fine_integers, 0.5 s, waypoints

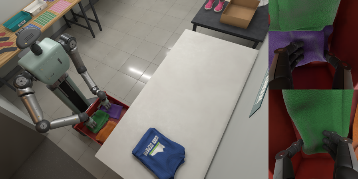R 380 -137 702, -12 7 -99, 99 -7 -12, 54, tips 0 -37 145, 23 34 147, 0 34 146, -23 34 146. L 376 85 700, -12 -5 -99, -99 1 12, 54, tips 0 37 145, 23 -34 146, 0 -35 147, -23 -34 146. Base. Camera 1263 -291 2266, -40 37 -84, 82 56 -14
37960,-13715,70214,-22051,-20514,640,5367,0,-3687,14491,2303,3447,14673,0,3450,14641,-2303,3410,14647,37613,8496,69987,21296,-21368,-696,5429,0,3695,14469,2303,-3367,14647,0,-3503,14663,-2303,-3445,14646,0,0,0

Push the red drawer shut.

37125,-13727,70719,-21768,-20214,1240,5291,0,-3587,14491,2303,3410,14672,0,3549,14635,-2303,3443,14638,36691,8496,70449,21011,-21048,-1321,5373,0,3700,14453,2303,-3430,14658,0,-3470,14676,-2303,-3528,14634,1,7,-3
